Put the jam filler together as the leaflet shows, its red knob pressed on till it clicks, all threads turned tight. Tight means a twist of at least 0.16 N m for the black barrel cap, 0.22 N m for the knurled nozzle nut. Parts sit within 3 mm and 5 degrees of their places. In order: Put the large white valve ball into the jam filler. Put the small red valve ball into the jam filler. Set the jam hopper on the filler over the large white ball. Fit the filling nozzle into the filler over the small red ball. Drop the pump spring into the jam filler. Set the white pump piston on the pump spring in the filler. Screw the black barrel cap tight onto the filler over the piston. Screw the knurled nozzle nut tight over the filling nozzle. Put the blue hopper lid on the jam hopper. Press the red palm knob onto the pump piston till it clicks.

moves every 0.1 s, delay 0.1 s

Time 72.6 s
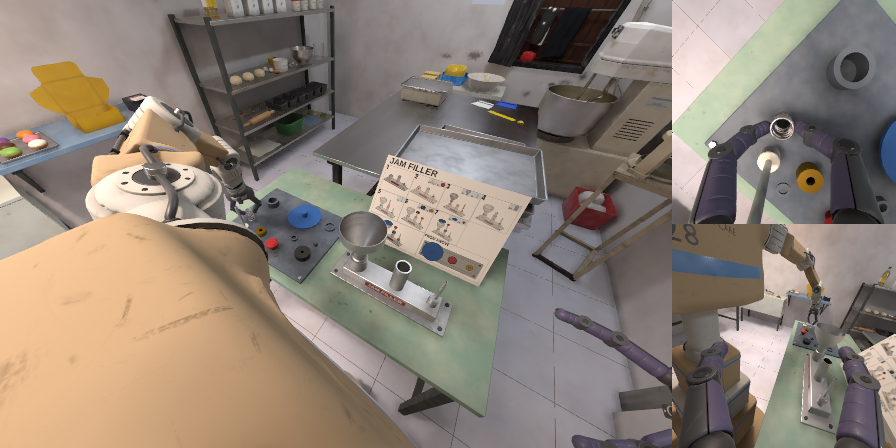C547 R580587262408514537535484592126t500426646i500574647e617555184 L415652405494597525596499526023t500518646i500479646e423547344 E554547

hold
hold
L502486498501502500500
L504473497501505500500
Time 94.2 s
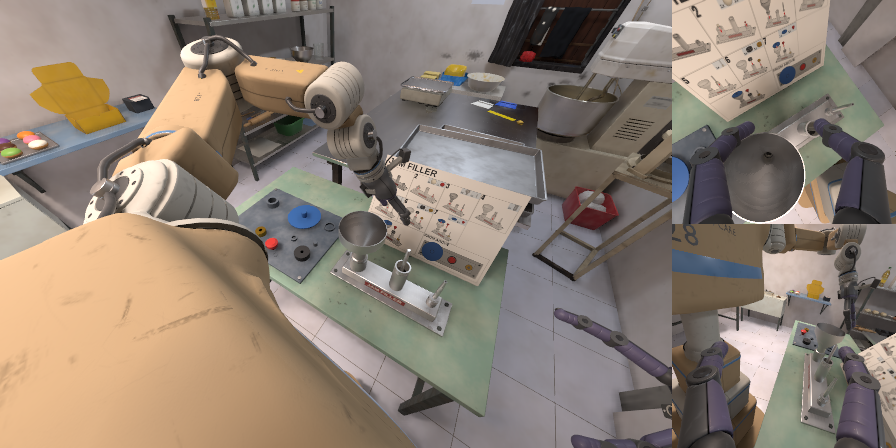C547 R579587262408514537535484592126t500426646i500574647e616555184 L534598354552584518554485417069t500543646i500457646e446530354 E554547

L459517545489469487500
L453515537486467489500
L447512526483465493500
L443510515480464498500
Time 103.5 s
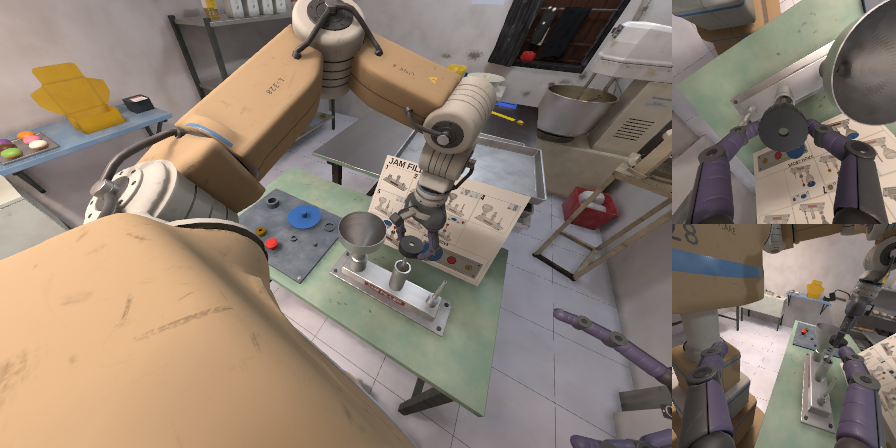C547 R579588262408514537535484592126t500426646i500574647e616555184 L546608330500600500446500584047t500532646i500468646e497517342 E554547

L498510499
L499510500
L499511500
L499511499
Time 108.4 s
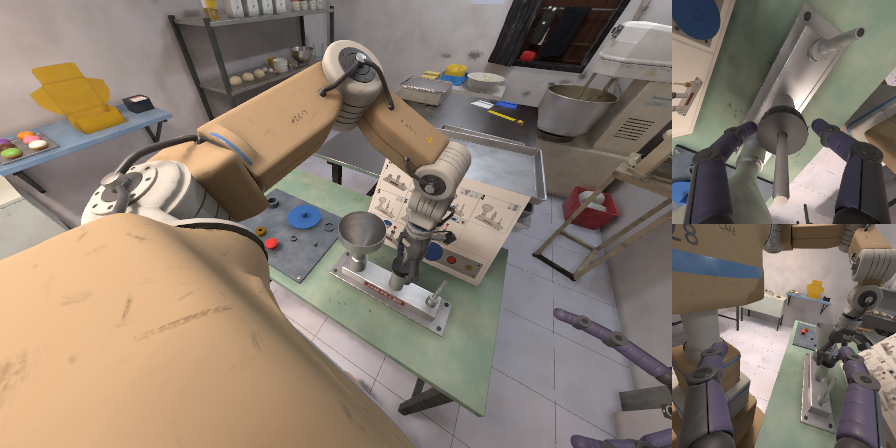C547 R579587262408514537535484592126t500426646i500574647e616555184 L546630329500600500521500402066t500542646i500459646e503529342 E554547

L498499499500444500500
L499499499500444500500
L499499499500444500500
L499498500500445500500
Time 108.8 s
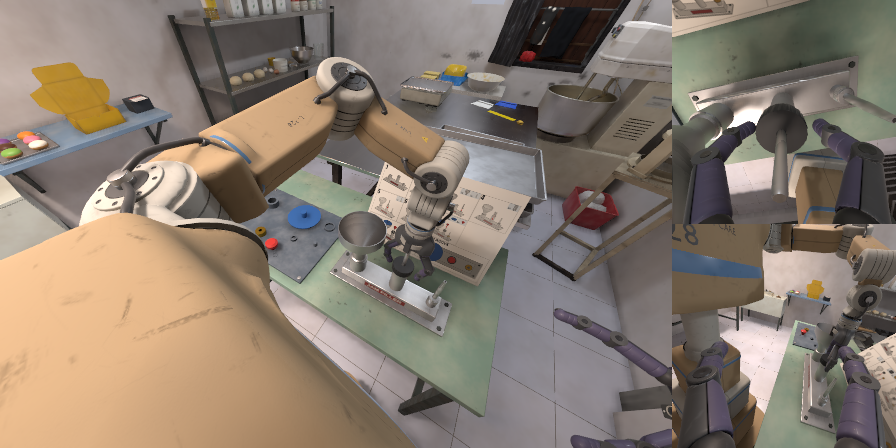C547 R579587262408514537535484592126t500426646i500574647e616555184 L546630329500600500587500451066t500542646i500459646e501534344 E554547

L499498500500445500500e500508500
L498499499500444501500
Re500499503 L499499499500445500500e501506499
L499499499500445500500e501501500
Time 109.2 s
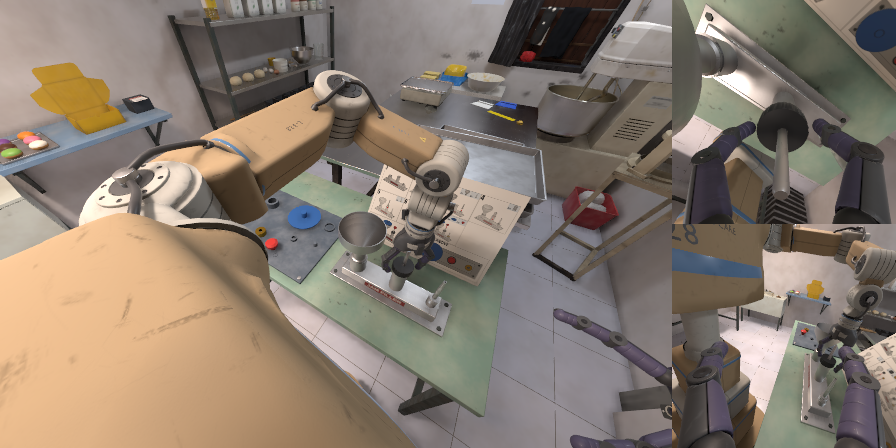C547 R579588262408514537535484592126t500426646i500574647e616555184 L546630329500600500595500532066t500542646i500459646e500537345 E554547

L499498499500445500500
L499498499500445500500e502500499
L499499499500444500500
L499499499500445500500e502500499
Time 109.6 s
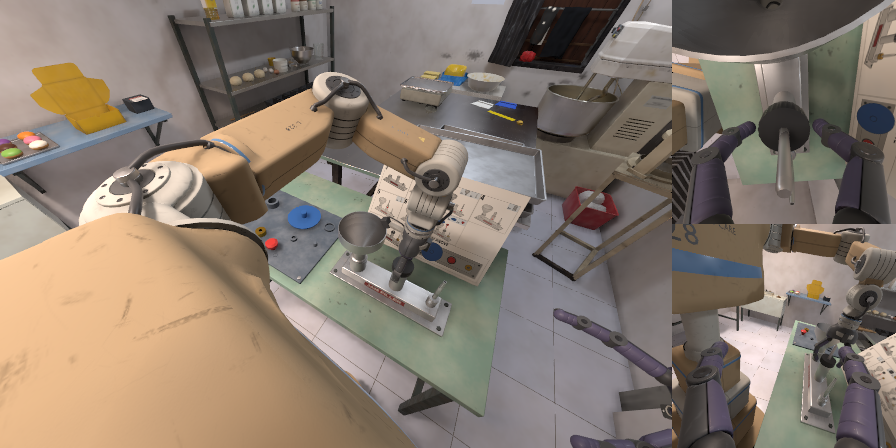C547 R579588262408514537535483592126t500426646i500574647e616556184 L546631329500600500541500591066t500542646i500459646e500539345 E554546

L498500500500445501500e503500499
L498498500500452500500
L498498500500460500500e501498500
L497499500500477500500
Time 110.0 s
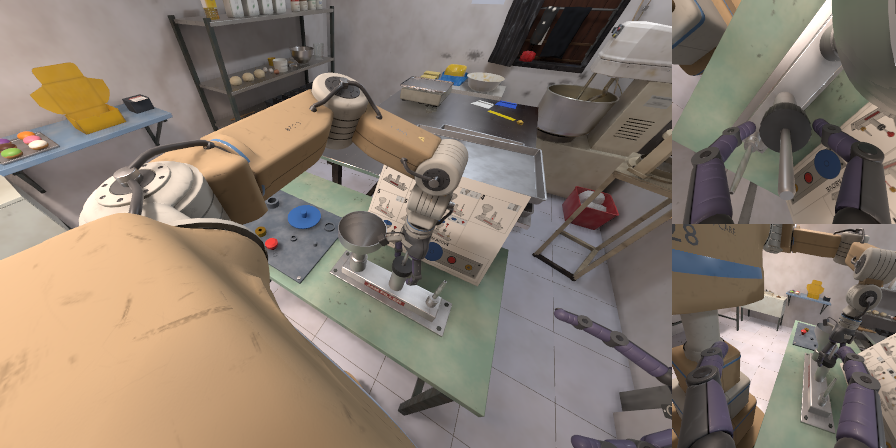C547 R579587262408514537535484592126t500426646i500574647e616555184 L546630330500600500470500595066t500542646i500459646e500537345 E554547

hold
hold
hold
Lt500495500i500505500
hold
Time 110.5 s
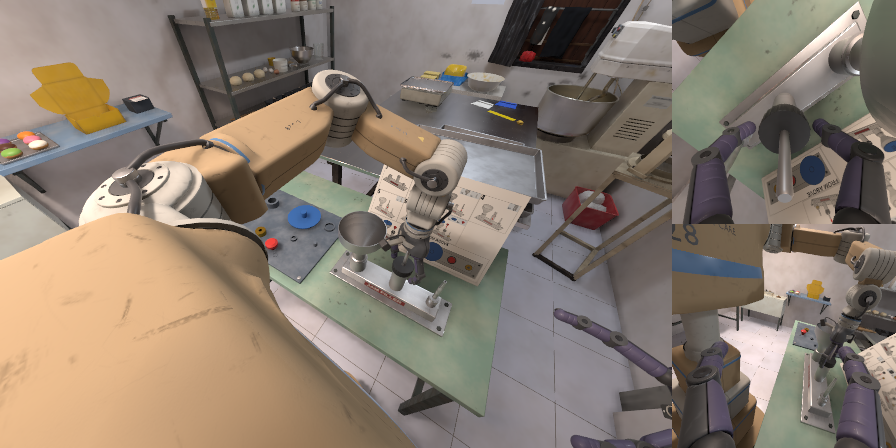C547 R579587262408514537535484592126t500426646i500574647e616555184 L546630330500600500463500593065t500541646i500459646e500537345 E554547

L499499500500501500500t500495500i500505500
Lt500495500i500505500
Lt500495500i500505500
L499498499500503500500t500495500i500505500
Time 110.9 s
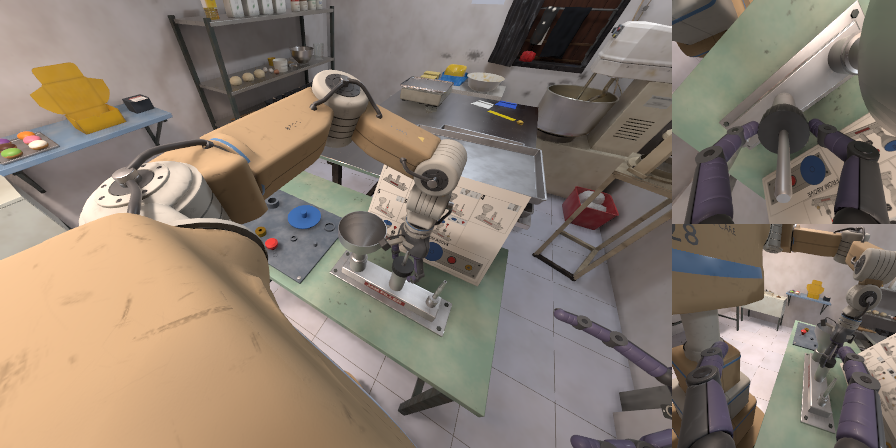C547 R579587262408514537535484592126t500426646i500574647e616555184 L546630330500600500464500593054t500535646i500465647e500537345 E554547

L499498499500514500500t500499500i500501500
L499499499500527500500t500492498i500513497
L499499499500540500500t500483496i500525493e505491496
L499498499500550500500t500477493i500532489
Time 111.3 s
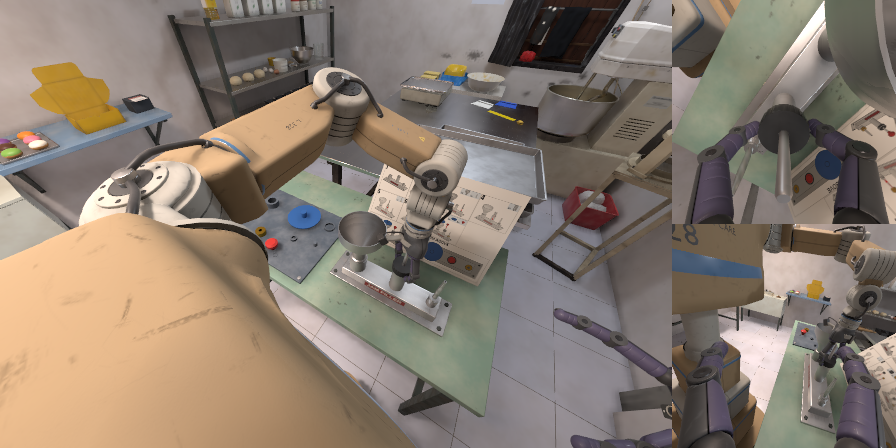C547 R579587262408514537535484592126t500426646i500574647e616555184 L546631330500600500502500600049t500533645i500468646e501535344 E554547

L499498499500554500500t500478494i500531490
L499498499500556499500t500476493i500532489
L499498499500555499500
L499498499500556500500e506490494
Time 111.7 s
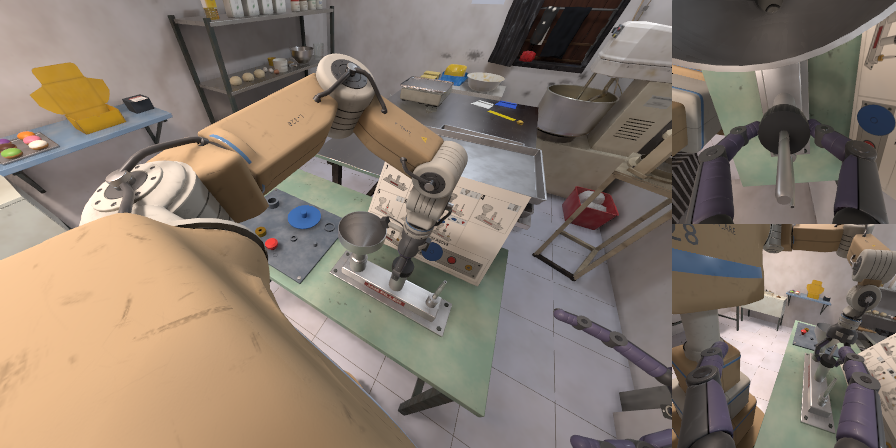C547 R579588262408514537535484592126t500426646i500574647e616555184 L546631330500600500574500567048t500532645i500468646e502531343 E554547

L499498499500556500500
L499498499500556500500e503496497
L499498499500555500500
L499498499500556500500e502502499
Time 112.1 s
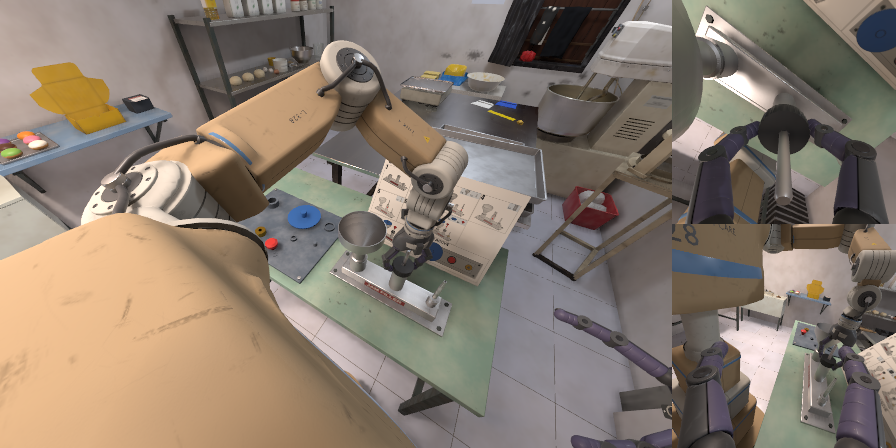C547 R579587262408514537535484592126t500426646i500574647e616555184 L546630330499600500599500490047t500532645i500468646e503528341 E554547

L499498499500556499500
L498498499500555499500e500501500
L498498499500556500500
L499498499500555500500e502502499
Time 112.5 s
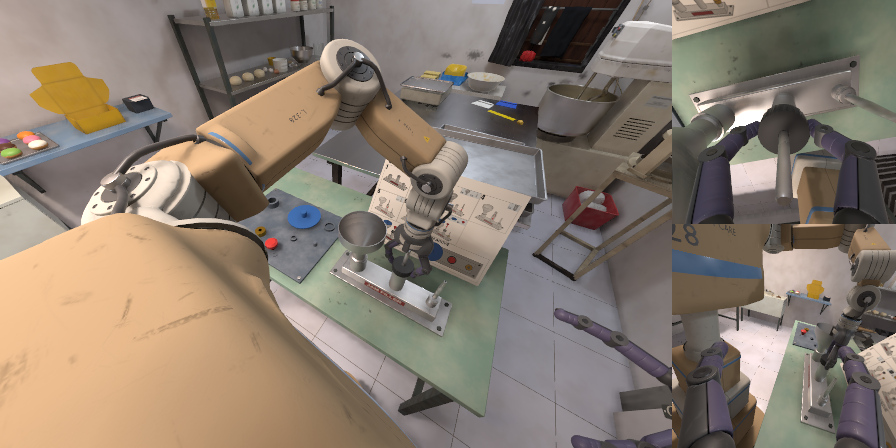C547 R579587262408514537535484592126t500426646i500574647e616555184 L546630330500600500559500419047t500532645i500468646e503527341 E554547

L499498499500556500500
L498498499500554500500
L498498499500549500500
L499498499500539500500
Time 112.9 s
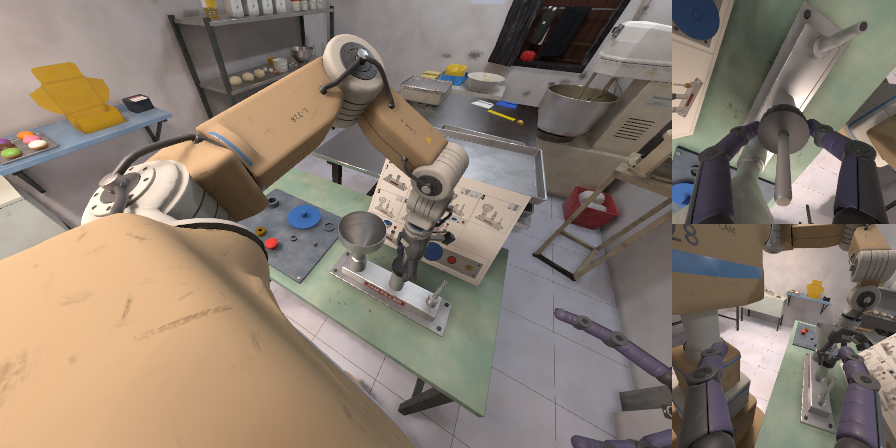C547 R579587262408514537535484592126t500426646i500574647e616555184 L546631330500600500483500401047t500532645i500468646e504526340 E554547

L498498499500522500500
L498498499500508500500
hold
hold
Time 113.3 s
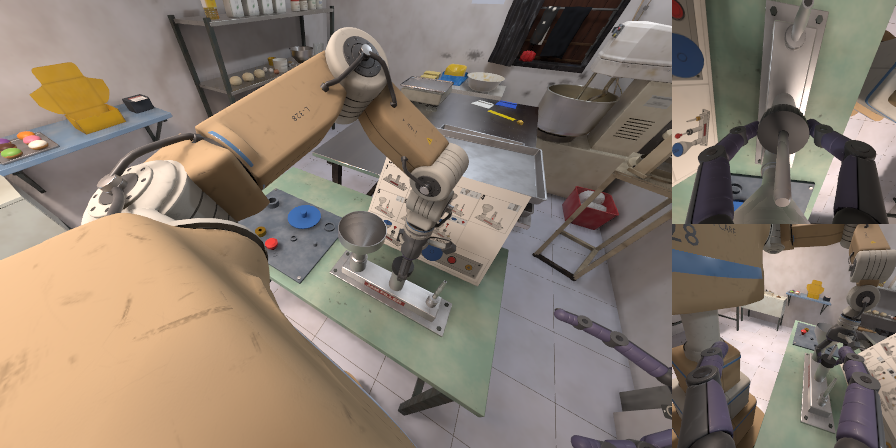C547 R579587262408514537535484592126t500426646i500574647e616555184 L546631330500600500464500407048t500532645i500467646e504525340 E554547

Lt500489497i500517496
L499498500t500499500i500501500
L499498499t500502500i500498500
L500498499500497500500t500504500i500496500
L500498499500486500500t500508500i500493500
L500499499500473500500t500508500i500493500
L500499499500459499500t500505500i500495500
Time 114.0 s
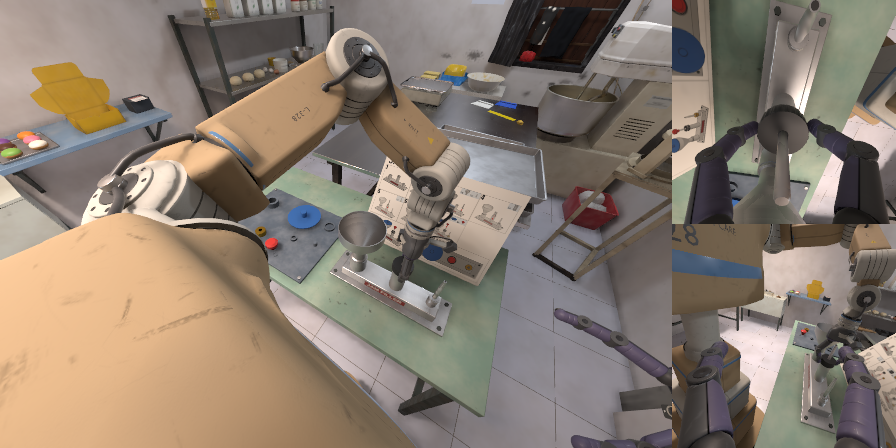C547 R579587262408514537535484592126t500426646i500574647e616555184 L546630329499600500477500403060t500538646i500462646e504526340 E554547

L499499500500449500500i500498500
L498499500500445500500
L498499499500445500500
L499498499500444500500
